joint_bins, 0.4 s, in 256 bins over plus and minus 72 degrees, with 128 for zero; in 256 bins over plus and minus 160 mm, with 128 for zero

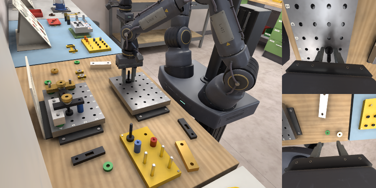R joints -7 -10 -27 115 -25 69 -12, 285 -383 172, 0 0 -100, 0 -100 0, 50. L joints -55 51 -14 92 -5 53 133, 380 -111 61, 0 0 -100, 100 -9 0, 33. Torso joints 528. Base. Camera 733 600 540, -42 -70 -57, -88 46 8

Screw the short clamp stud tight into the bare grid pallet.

128 128 128 128 128 128 128 116 128 128 128 127 128 129 128 0 128 128 128 128
